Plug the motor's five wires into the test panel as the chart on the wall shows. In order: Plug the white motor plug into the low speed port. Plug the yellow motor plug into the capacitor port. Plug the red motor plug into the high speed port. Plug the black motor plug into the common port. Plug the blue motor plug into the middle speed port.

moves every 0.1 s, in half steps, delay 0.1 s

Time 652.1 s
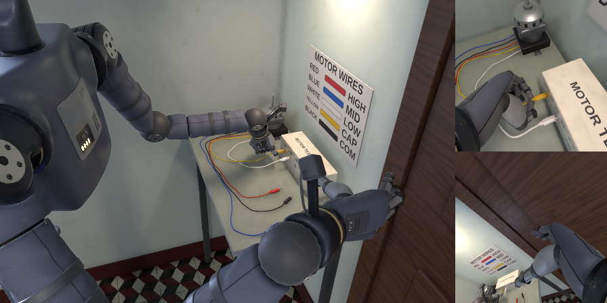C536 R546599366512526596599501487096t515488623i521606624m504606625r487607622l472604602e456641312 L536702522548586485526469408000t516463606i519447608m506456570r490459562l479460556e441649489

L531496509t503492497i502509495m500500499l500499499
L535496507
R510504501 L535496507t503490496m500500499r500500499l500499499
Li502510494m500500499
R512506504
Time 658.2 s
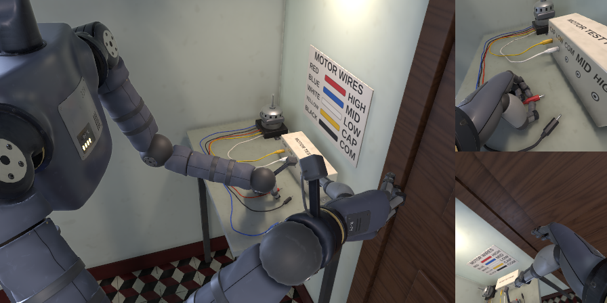C536 R546600366512526596599501487096t515488623i521606624m504606625r487607622l472604602e456641312 L531712482541589517539500408002t518467607i518443608m506456574r490460566l479461560e444655466

L502492500t501495497m500500497l501500497
L502478498498500500500t501494498i501506498m500500497r500500497l501500497
L507464495492504497500i501506498m500500497r500500497
L514456490485508494500t500495498m500500497r500500497l500500498e493500521
L522460485477508493500i501506497m500500497r500500497l500500498e503494533
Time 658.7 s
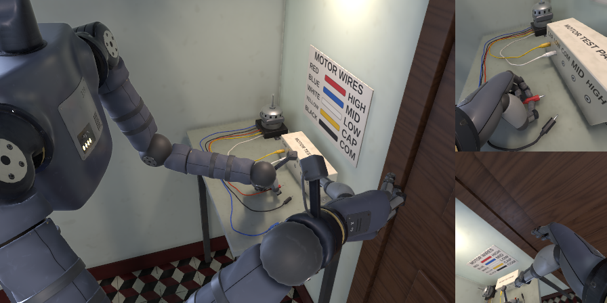C536 R547600366512526596599501487096t515488623i521606624m504606625r487607622l472604602e456641312 L532707482542589514538497408001t518466606i519444608m507456570r490460562l479461556e443655467

L531472478475510490500e510492528
L541486480475510490500m500500497r500499497l500499498e514492512
L548498489475510492500e521492505
L547502497481508493500m500500497l500499498
L536504503490504497500r499499498
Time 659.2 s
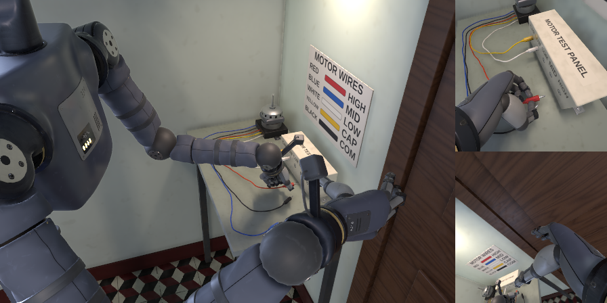C536 R546600366512526596599501487096t515488623i521606624m504606625r487607622l472604602e456641312 L544701476550586489528471408001t517466606i519444608m507456565r491459558l479460552e446653472

L521504505
L510502503
Lm500499499r500498499l500499499
hold
hold
L504498503499494504500e516492502
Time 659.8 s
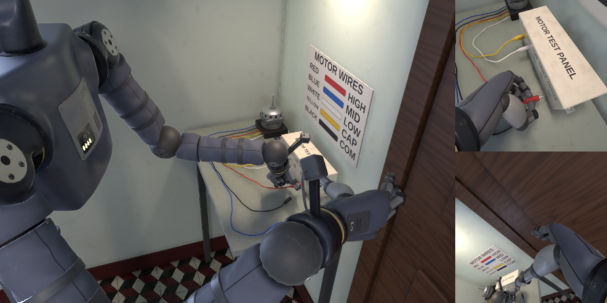C536 R546600366512526596599501487096t515488623i521606624m504606625r487607622l472604602e456641312 L548702477551585486527469409001t517466606i519444608m507455563r490457556l478459551e450652472

L508496503497488508500e528486502
L510496503
L508498501500498502500
L508498501
L510498501
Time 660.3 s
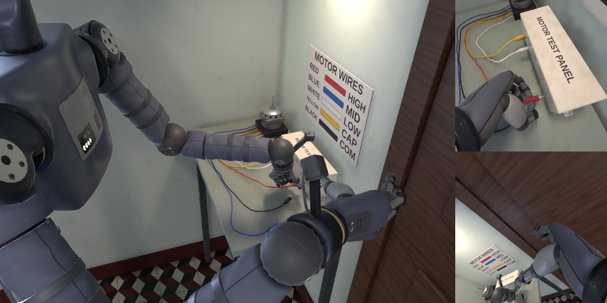C536 R547600366512526596599501487096t515488623i521606624m504606625r487607622l472604602e456641312 L549701478548587488533469411001t517466606i519444608m507455563r490457556l478458550e455650472

L510500503
L508500503e511492510
L506500501e508494511
hold
hold
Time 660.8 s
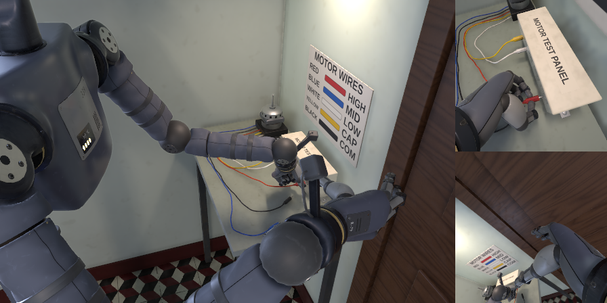C536 R546600366512526596599501487096t515488623i521606624m504606625r487607622l472604602e456641312 L551701478548587488533469411001t517465606i519444608m507455563r490457556l478458550e457648473

hold
hold
L506498503t502491496i502510494m500500501r500500501l500500501
L512498504t502485492i503514490
L517500507i503515490
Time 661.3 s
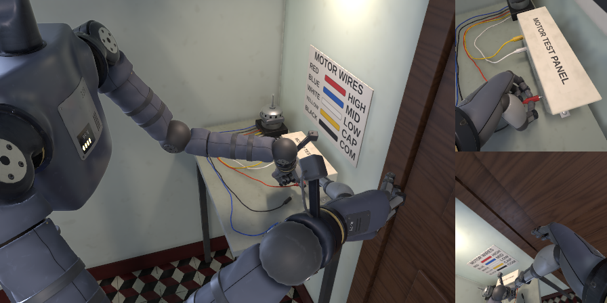C536 R546600366512526596599501487096t515488623i521606624m504606625r487607622l472604602e456641312 L551701478548587488533469411001t517465606i519444608m507455563r490457556l478458550e457648473

L519500505t503484492i503516490r500500499
L521498505500500500500m500500499
L521498507
L523496507
L525496508
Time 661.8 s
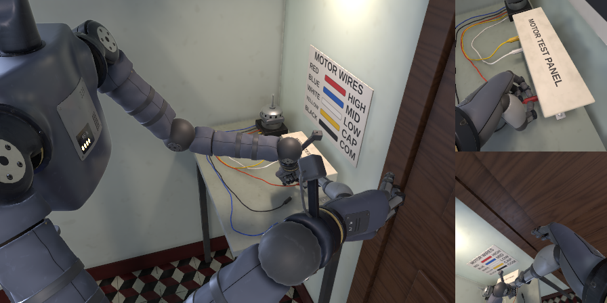C536 R546599366512526596599501487096t515488623i521606624m504606625r487607622l472604602e456641312 L555702479548587488533469411000t515465606i519444608m507455563r490457556l478458551e461646472

L523496507
L519498507
hold
hold
hold
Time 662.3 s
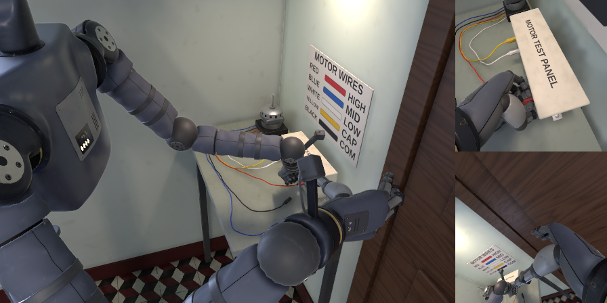C536 R546599365512526596599501487096t515488623i521606624m504606625r487607622l472604602e456641312 L556702479548587488533469411000t514465606i519444608m507455563r490457556l478458551e463645472

L508498503t505485492i503515491
L500498502t505486493i502514492l500500499
L494498499t505487493i503513492
L490500499t504488494
Lt503490495i502511494
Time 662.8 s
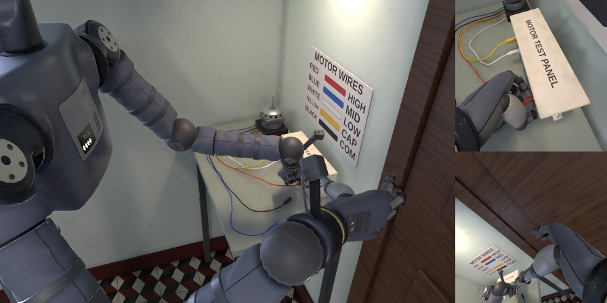C536 R547600366512526596599501487096t515488623i521606624m504606625r487607622l472604602e456641312 L556701479548587488533469411000t515465606i519444608m507455563r490457556l478458551e461646472

Lt502491496i502509495
Lt502490495i502510494
Lt502489494i502511493
Lt502491496i502509495
Lt500497499i500503499
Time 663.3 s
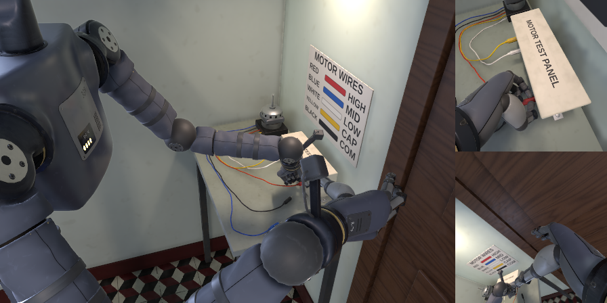C536 R547600366512526596599501487096t515488623i521606624m504606625r487607622l472604602e456641312 L556701479548587488533469411001t516465606i520444609m507455563r490457556l478458550e461646472

Lt499501500i497500500
Lt500502500i499498499
Lt500504500i499497499
Lt500504500i499496499
Lt500505500i498494500m500501505r500502504l501501503
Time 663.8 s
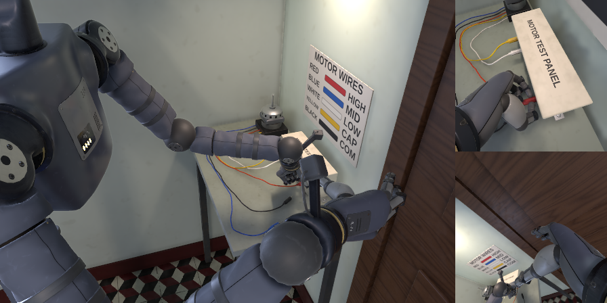C536 R546600366512526596599501487096t515488623i521606624m504606625r487607622l472604602e456641312 L555701479548587488533469411004t516468607i519442608m507455563r490457556l478458550e461646472

Lt501500500i499495500m500501506r500501503
L498498498m500500506r500502507l501502506
L494486497m500500506r500501504l500501503
L487474492502498500500m500500505
L472470482510492503500m500501504r500500502l500500502
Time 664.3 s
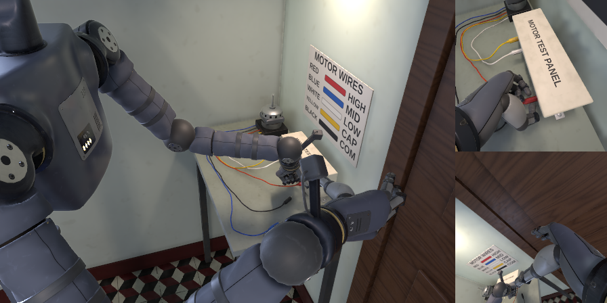C536 R547600366512526596599501487096t515488623i521606624m504606625r487607622l472604602e456641312 L555700479548587488533469411009t517470607i518436608m507456570r490460562l478461556e460647472

L458476470517486507500i500501500m500500502
L453488465521482507500r500500502
L455500465521482507500r500500502l501500502
L459508464521482507500r500500502
L460516468523480507500
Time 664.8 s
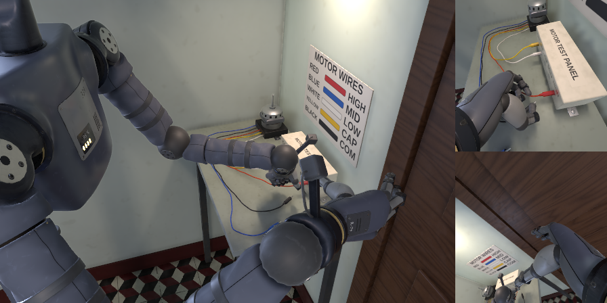C536 R546600366512526596599501487096t515488623i521606624m504606625r487607622l472604602e456641312 L545696473545589504544482412008t517470607i518437608m507456574r490460564l478461558e457650466

L467524475519482507500
L477528480516488504500
L487518490508494503500
L494506497
L500500500500500500500
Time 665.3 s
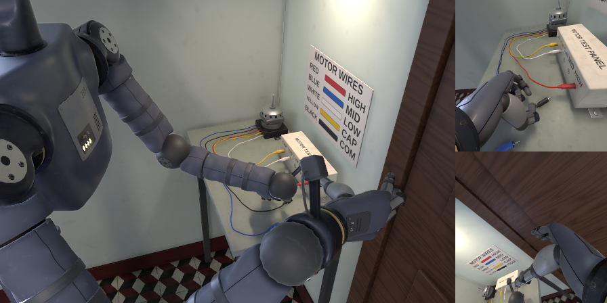C536 R547600366512526596599501487096t515488623i521606624m504606625r487607622l472604602e456641312 L536701467538589526557500418008t517470607i518437608m507456574r490460566l479461559e457650458

L500500500
L502502500t500503500i500497500
L507510507
L516520513
L522534517
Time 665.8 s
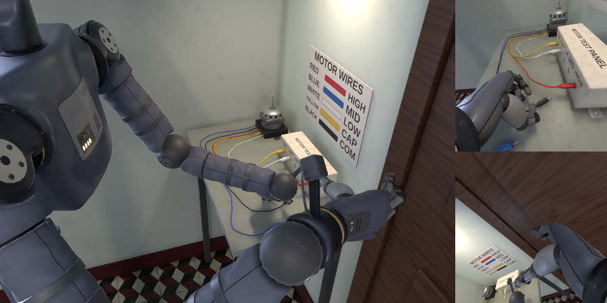C536 R546600366512526596599501487096t515488623i521606624m504606625r487607622l472604602e456641312 L536702467538589526557500418011t517471607i518435608m507456574r490460566l479461559e458650458

L522542515
L513536510
L505524505
L500514500
hold
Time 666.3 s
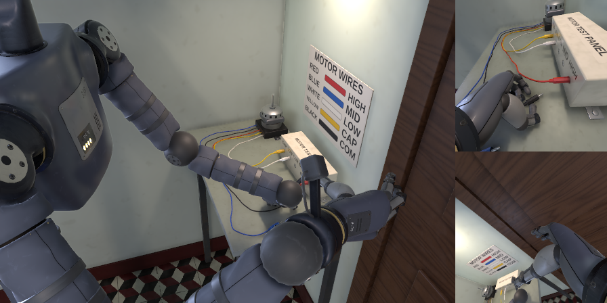C536 R547600366512526596599501487096t515488623i521606624m504606625r487607622l472604602e456641312 L541711470537589526557501418012t517472607i518434608m507456574r490460566l479461559e464646456

hold
hold
Lt500496500i500505500
Lt500495500
Li501505500
Li501505500
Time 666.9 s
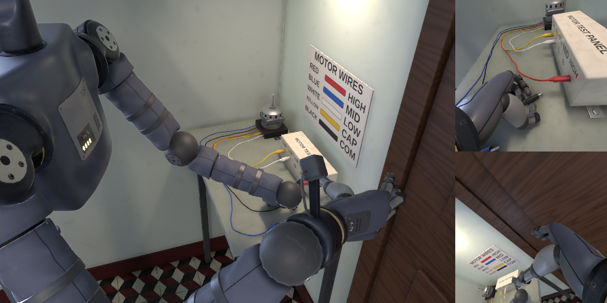C536 R546600366512526596599501487096t515488623i521606624m504606625r487607622l472604602e456641312 L541712470538589526557500418008t518470606i518437608m507456574r490460566l479461559e464646455

Li501505500
Lt499498500i500505500
Li499500500
Lt500500499i500502499
Lt500497498i501504498m500500498r500500498l500500498
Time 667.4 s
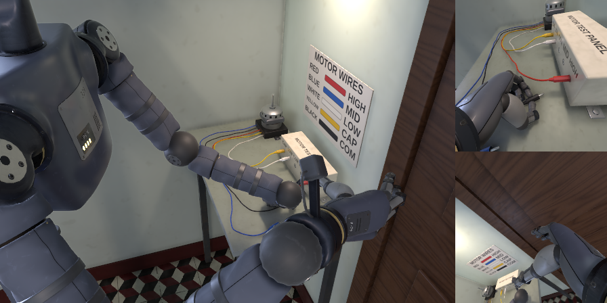C536 R546600366512526596599501487096t515488623i521606624m504606625r487607622l472604602e456641312 L541712470538589526557500418002t518467607i518442608m507456574r490460566l479461559e464646455

Lt500496497i501506497m500500497r500500497
L500498500m500500497l501500497
L496482499t500496499i500504498m500500497r500500497e492504515
L494462499500502498500t500499500i500503499m500500497r500500497l500500498
L490440502500506500500m500500497l500500498
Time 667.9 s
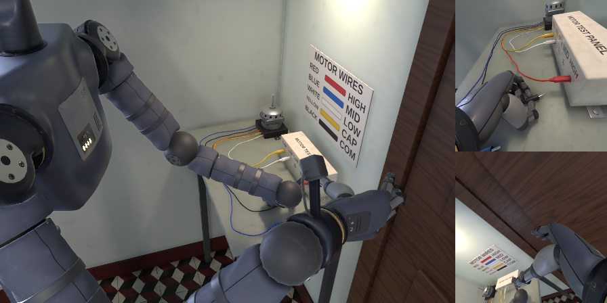C536 R547600366512526596599501487096t515488623i521606624m504606625r487607622l472604602e456641312 L540711470537589526557500418001t518466605i519443607m507456571r490460563l479461557e463647457

L486430514500512500500t500498499m500500497r499499498
L485448544500518500500l500499499
L487474575500524500500i501504498r500499498l500499499
L490492594500526500500t501497499i501505498m500500498r500499498l500499498
L492502594500526500500t501496498i501505497m500499498r500499498e457496587
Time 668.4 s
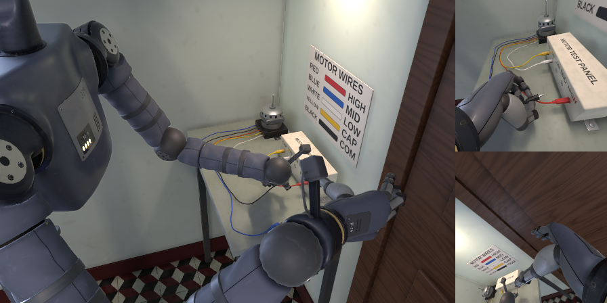C536 R546600365512526596599501487096t515488623i521606624m504606625r487607622l472604602e456641312 L537697479541589520545500411001t518466606i518443608m507456566r490459560l479460554e453651470

L501512587500522500500t500498499i500503498
L510520572500516500500
L520522545500510498500m500501501r500500501l500500501
L523522520i501504498
L518512505500500500500t501497498i501505498r500499500l500499500
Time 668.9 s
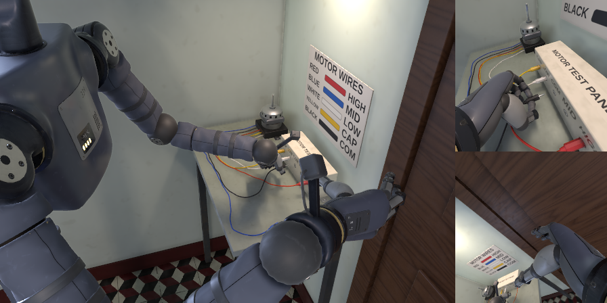C536 R546600366512526596599501487096t515488623i521606624m504606625r487607622l472604602e456641312 L539700499544589512528500404001t518466606i518443608m507455565r490458558l478459553e447649485

Li501504498m500499499r500499499
Lt500498499i500503499m500499500r500500499l501500500
Lm500500501r500501500
Lr500501501
L504498501499506504500
